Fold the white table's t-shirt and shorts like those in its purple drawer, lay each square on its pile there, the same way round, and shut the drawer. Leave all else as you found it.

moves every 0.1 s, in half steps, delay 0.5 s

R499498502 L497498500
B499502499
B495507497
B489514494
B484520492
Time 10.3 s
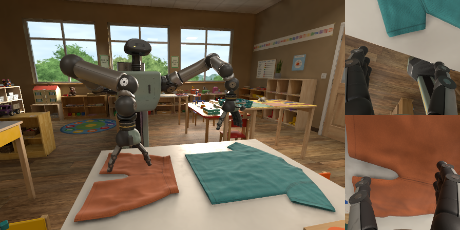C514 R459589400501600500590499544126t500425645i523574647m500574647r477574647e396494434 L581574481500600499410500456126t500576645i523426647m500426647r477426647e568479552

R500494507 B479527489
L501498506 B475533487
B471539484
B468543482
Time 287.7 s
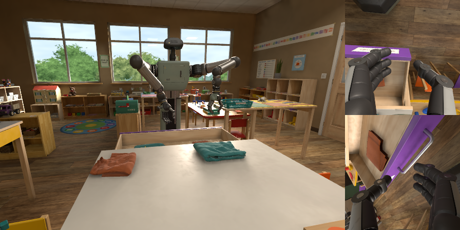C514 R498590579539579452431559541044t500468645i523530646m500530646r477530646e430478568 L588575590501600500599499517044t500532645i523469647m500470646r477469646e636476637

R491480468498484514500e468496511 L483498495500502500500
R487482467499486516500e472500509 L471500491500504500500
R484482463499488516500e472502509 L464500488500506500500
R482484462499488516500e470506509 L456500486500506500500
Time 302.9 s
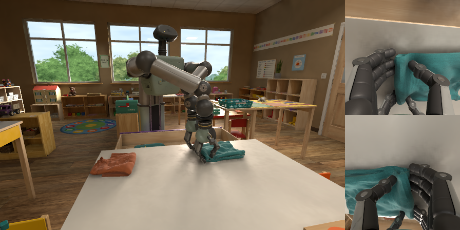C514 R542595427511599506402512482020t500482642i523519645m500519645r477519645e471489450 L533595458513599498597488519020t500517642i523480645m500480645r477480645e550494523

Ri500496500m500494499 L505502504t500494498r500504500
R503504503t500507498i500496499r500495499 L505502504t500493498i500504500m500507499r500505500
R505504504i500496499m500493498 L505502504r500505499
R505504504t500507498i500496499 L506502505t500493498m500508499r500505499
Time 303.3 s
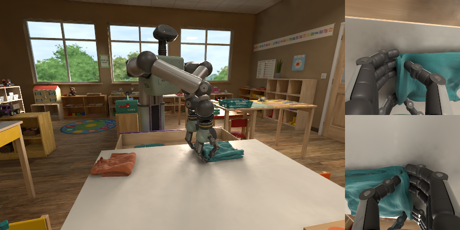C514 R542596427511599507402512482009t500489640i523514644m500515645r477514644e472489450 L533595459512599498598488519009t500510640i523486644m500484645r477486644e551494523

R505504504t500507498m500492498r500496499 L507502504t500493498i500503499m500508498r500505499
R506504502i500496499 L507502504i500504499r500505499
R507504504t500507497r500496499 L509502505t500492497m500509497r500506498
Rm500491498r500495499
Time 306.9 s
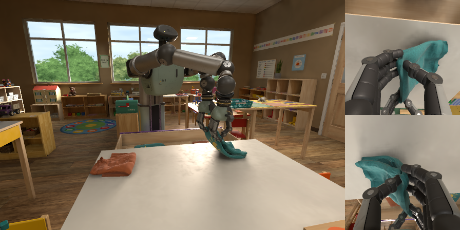C514 R555572430498600508402500481005t500491642i523507645m500514647r477508646e494479464 L546571461502600492598500519005t500508641i523492644m500485646r477490645e572479532

R495500503 Lt500491496
hold
hold
hold
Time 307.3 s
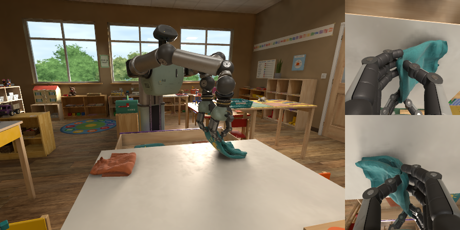C514 R555572430498600508402500481005t500491642i523507645m500514647r477508646e494479464 L546571461502600492598500519005t500508641i523492644m500485646r477491645e572479532

hold
R497498503
R497496503 Li500503499
R497488503e507494504 L500488503e497486497
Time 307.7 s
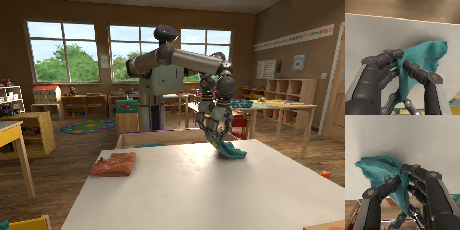C514 R554572430498600508402500481005t500491642i523507645m500514647r477508646e493479463 L546571461502600492598500519005t500508642i523492644m500486646r477491645e572479532

R497474503e507480504 L500474503e497472497
R496460505e509470505 L499460504e498462499
R498452506e508462506 L498452506t500490496e498458499
R499442504e508454506 L500442503r500505498e497452500
R499448504e509462508 L500450503m500510497e498458499
R497452503e509464505 L499452502e498460499
R497458503e509466505 L500458503m500511497e497462497
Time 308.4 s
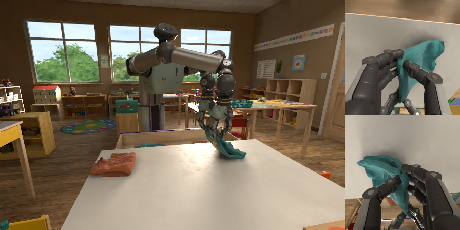C514 R554569430498600508402500481005t500491642i523507645m500514647r477508646e493474463 L546568461502600492598500519005t500508642i523493644m500486646r477491645e572474532

R497456503e509464505 L500456503e498460499
R497456503e509464505 L499456504t500490495e498460499
R499454504e509464505 L499454504i500503499m500511496r500506498e498458499
R498454506e509464505 L499456504e497458497
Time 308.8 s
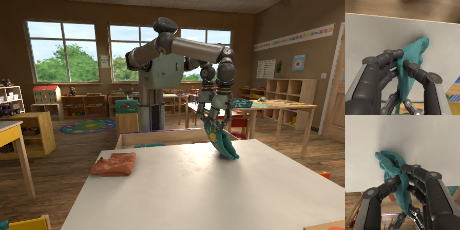C514 R554557430498600508402500481005t500491642i523507645m500514647r477508646e493463463 L546557461502600492598500519005t500508642i523493644m500485647r477491645e572463533

R496460505e509466505 L500462503e497462497
R497474503e510478506 L500474503e497474497
L499488504i500502500
Lt500489495
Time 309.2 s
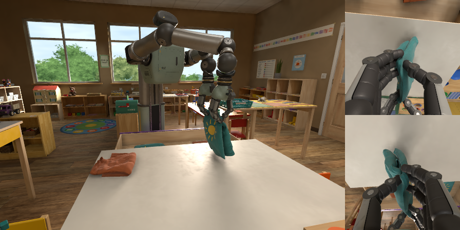C514 R554548430498600508402500481005t500491642i523507645m500514647r477508646e493454463 L546547461502600492598500519005t500508642i523493644m500485647r477491645e572454533

R497496503
hold
Lm500512496
Li500502499
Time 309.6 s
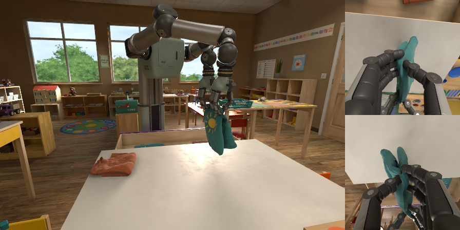C514 R554541430498600508402500481005t500491642i523506645m500514647r477508646e493448463 L546540461502600492598500519005t500508642i523495644m500485647r477491645e572447532

hold
L500498503
hold
hold
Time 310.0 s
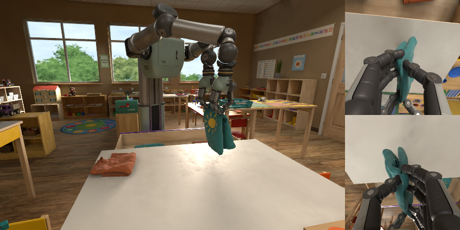C514 R554541430498600508402500481005t500491642i523506645m500514647r477508646e493447463 L546540461502600492598500519004t500508642i523495644m500485647r477491645e572447532

hold
hold
hold
hold
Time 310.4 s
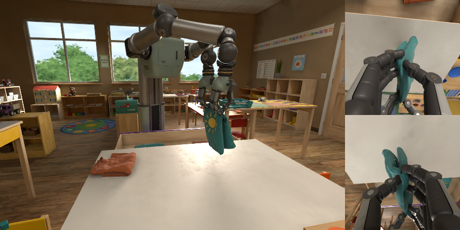C514 R554541430498600508402500481005t500491642i523506645m500514647r477508646e493447463 L546540461502600492598500519004t500508642i523495644m500485647r477491645e572447532

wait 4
R497496519500508500500 L507494519499508502500
R496494533500516500500 L515492534499516502500
R496490541500518500500 L519492542500520500500
R496490544500520500500 L519490545500520500500
R495490546502522501500 L524490546500520500500
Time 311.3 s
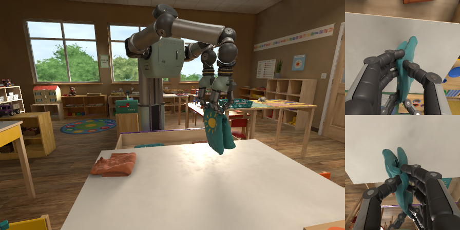C514 R554541430498600508402500481005t500491642i523506645m500514647r477508646e493447463 L546540461502600492598500519004t500508642i523495644m500485647r477491645e572447532

R494490547503522500500 L525490548502522501500
R495490549501524498500 L524490549502524501500
R496488551500526500500e484492491 L524490552503526500500
R496488557500526500500e490484497 L527488555501526498500
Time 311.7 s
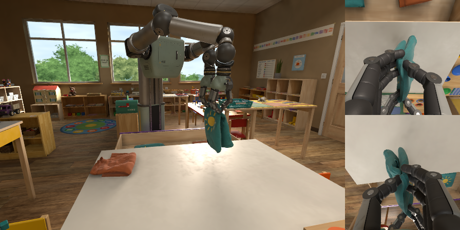C514 R554540436499600508400500492005t500491642i523506645m500514647r477508646e487445460 L549539467501600491600500507004t500508642i523495644m500485647r477491645e580445538

R495486561500526500500 L529488556500526500500
R494488563502528501500 L529490556502528501500
R495488564503530500500e490494497 L530488554503530500500
R495490567501530498500e494486500 L530488554503530500500
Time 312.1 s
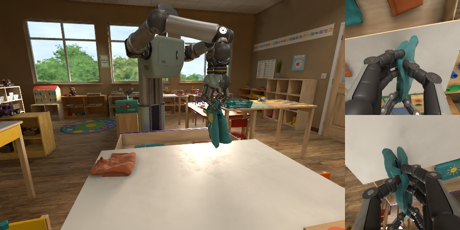C514 R553538446501600509401500510005t500491642i523506644m500514647r477508646e482444457 L554537477499600492599500490004t500507642i523496644m500485647r477492645e589442547

R494488569500530500500e499492502 L529488556502530501500
R496486573500530500500e502500501 L530486557500530500500
R497486574501532498500 L530486557501530498500e524480552
R497486574501532498500 L529486556503532500500
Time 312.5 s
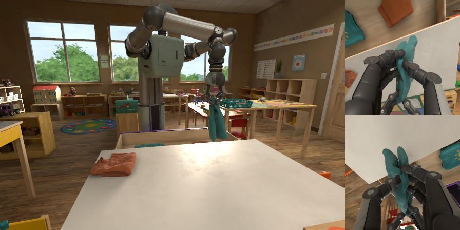C514 R553536459503600509405500531005t500491642i523506644m500514647r477507646e479442455 L561535489497600493595500469004t500507642i523496644m500485647r477492645e597439557

R497488574503532500500e515492510 L527488555503532500500
R499488575503532500500t500511495e518480516 L528488553501532498500
R499486578500532500500 L528488553500532500500
R499486578500532500500 L527486552500530500500
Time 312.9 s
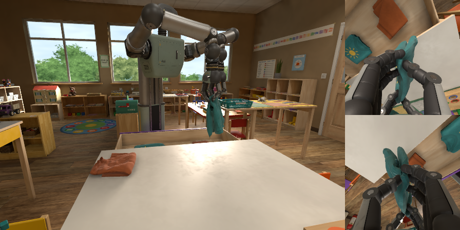C514 R552533474506599508414501551005t500491642i523506644m500514647r477507646e478440455 L568533501496600494586500448004t500507642i523496644m500485647r477492645e603435568

R500488577501532498500 L524486552501530498500
R500488577501532498500e532482527 L524486549501532498500
R499488575501532498500e535470535 L521488547503532500500
R502486575498532499500e538484532 L521488547501530498500r500506498
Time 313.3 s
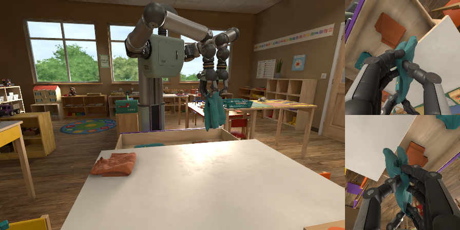C514 R552530493508599508431500573005t500491642i523506644m500514647r477507646e482438458 L575530514495600496568500427004t500507642i523496644m500485647r477492645e607433580

R503488574501530498500e539500531 L519488545501528498500
R504488572501528498500e538492535 L518488544500528500500
R504488566501528498500e535474545 L516490540500528500500
R504488566500528497500e535476548 L514488539501526498500
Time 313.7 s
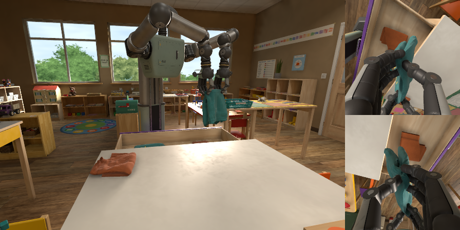C514 R553528509511599506451500587005t500492642i523506644m500514647r477507646e489434464 L581527525495600498549501413004t500507642i523496644m500485647r477492645e610431591

R502490565498526499500 L512488539501524498500
R503490561500524500500 L510488535501524498500
R504490556501522498500 L511490533501524498500
R504490554501522498500e525484545 L509492529500522500500
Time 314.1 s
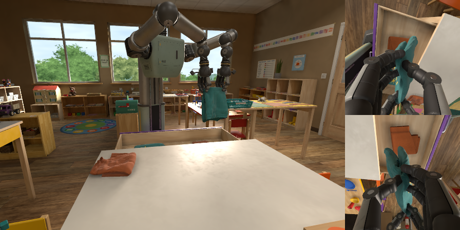C514 R555526523512599504468500595005t500492642i523506644m500514647r477507646e497431472 L585526533495600498531500405004t500507642i523496644m500485647r477492645e611430602

R504490551501520498500t500511495e521472552 L508492528500520500500
R505490549500518497500e521480547 L507490529501518498500
R503492542500516497500 L505492525500516500500
R499496526500510500500 L501496511500510500500
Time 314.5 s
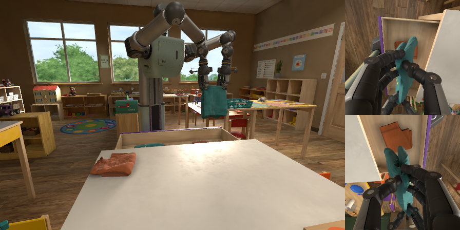C514 R556524539513599501489500599005t500492642i523506644m500514647r477508646e505430482 L588523542496600500511500401004t500507642i523496643m500485647r477492645e611430610

R498498509500504500500m500487496
L497498497
hold
Ri500496499
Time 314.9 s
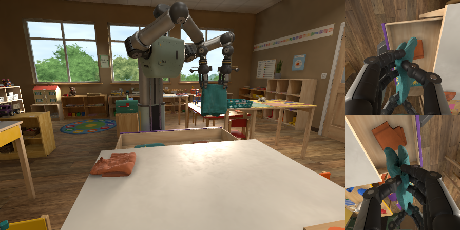C514 R558522549514599499503500600005t500492643i523506644m500514647r477508646e510426492 L590522548496600500497500400004t500507642i523496643m500485647r477493645e611431616

L497496503
hold
Rt500512494r500494497
hold
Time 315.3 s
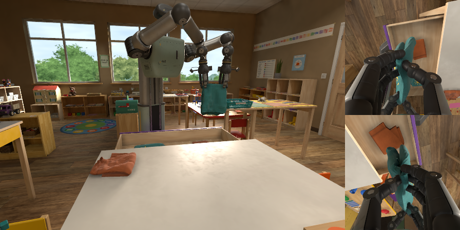C514 R558522550513599499505500600005t500492643i523506644m500514648r477508646e510426493 L591522548496600501495501400004t500507642i523496643m500485647r477493645e611431616

hold
hold
Rm500487495
B499500497
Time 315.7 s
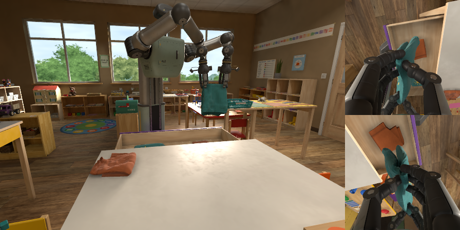C514 R558522551513599499504500600005t500491643i523505644m500514648r477508646e510426493 L591522549496600501495500400004t500507642i523496643m500485647r477493645e611431617

B498502491
B497504484
B496505477
B495506469
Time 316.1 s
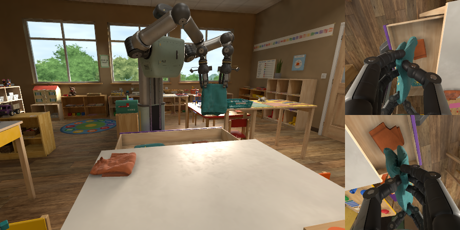C514 R558522550513599499504500600005t500491643i523505644m500514648r477507645e510426493 L591522549496600501495501400004t500507642i523496643m500485647r477493645e611431616

B494508462
B492510455
B491511449
B491512443
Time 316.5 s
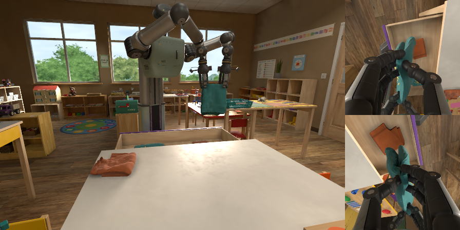C514 R557522548513599499509500600005t500491643i523505644m500514648r477507645e506426494 L589522545496600501491501400004t500507642i523496643m500485647r477493645e613431612

B490513437
B489515432
B488516428
B487517424
